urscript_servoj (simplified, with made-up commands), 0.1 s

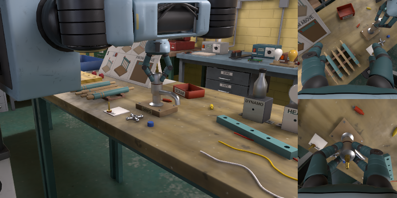R joints 92 25 -87 98 -87 94 -61, 445 -40 984, 0 0 -100, 71 -70 0, 19, tips 19 -17 130, 19 18 130, -19 17 131, -19 -17 131. L joints 46 71 -15 135 92 -89 108, 415 209 1115, 46 -36 -81, -62 -79 0, 112, tips 19 66 131, 19 -66 131, -19 -66 131, -19 66 131. Torso joints 682. Base. Camera -170 -652 1174, 65 69 -30, 73 -68 1
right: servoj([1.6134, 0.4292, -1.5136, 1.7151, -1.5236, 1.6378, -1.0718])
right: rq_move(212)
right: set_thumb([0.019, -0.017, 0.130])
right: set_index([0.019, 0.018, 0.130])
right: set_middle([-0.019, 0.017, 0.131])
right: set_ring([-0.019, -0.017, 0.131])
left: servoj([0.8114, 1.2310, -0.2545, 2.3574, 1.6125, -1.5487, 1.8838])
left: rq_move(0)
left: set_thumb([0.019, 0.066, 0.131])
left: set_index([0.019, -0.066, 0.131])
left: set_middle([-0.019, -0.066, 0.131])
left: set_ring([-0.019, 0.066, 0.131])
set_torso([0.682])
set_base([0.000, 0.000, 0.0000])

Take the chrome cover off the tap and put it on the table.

right: servoj([1.6262, 0.4246, -1.5025, 1.7093, -1.5101, 1.6523, -1.0716])
right: rq_move(248)
right: set_thumb([0.019, -0.012, 0.128])
right: set_index([0.019, 0.011, 0.127])
right: set_middle([-0.019, 0.009, 0.128])
right: set_ring([-0.019, -0.010, 0.128])
left: servoj([0.8105, 1.2318, -0.2535, 2.3574, 1.6135, -1.5482, 1.8838])
set_base([0.000, 0.000, -0.0001])
